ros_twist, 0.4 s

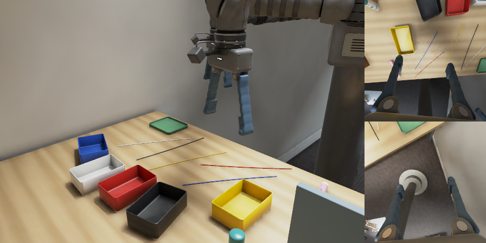R 473 135 944, 0 0 -100, 80 -60 0, 124. L 301 580 980, 0 0 -100, 80 -60 0, 124. Camera 130 1172 1233, 40 -83 -39, -91 -42 -2

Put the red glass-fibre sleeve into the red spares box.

right_twist: {linear: {x: 0.000, y: 0.000, z: 0.000}, angular: {x: 0.00, y: 0.00, z: 0.00}}
right_gripper: {position: 0.124}
left_twist: {linear: {x: -0.008, y: -0.020, z: -0.024}, angular: {x: 0.01, y: 0.01, z: 0.20}}
left_gripper: {position: 0.068}
